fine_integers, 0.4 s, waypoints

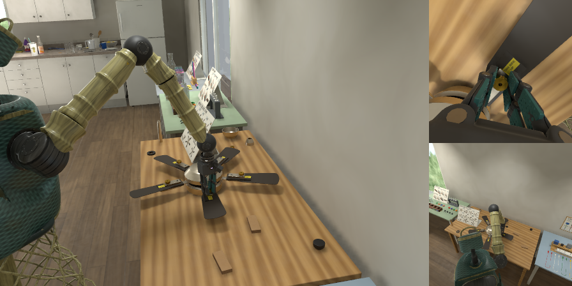R 662 -471 860, 0 1 -100, -93 36 0, 23. Base. Camera -517 -1375 1708, 75 54 -39, 57 -82 -4
66249,-47121,86033,-17733,25867,47,2337,0,0,0

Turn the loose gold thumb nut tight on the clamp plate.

66417,-47037,86027,-3864,31103,18,1436,-4,1,-2
